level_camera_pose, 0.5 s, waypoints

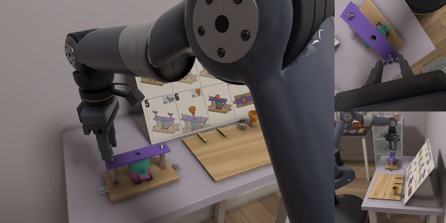R -147 333 462, 0 100 1, -4 1 -100, 38. Camera 450, -2 47 88, 100 5 0
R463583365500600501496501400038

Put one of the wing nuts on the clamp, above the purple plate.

R464584366500600501495501400026
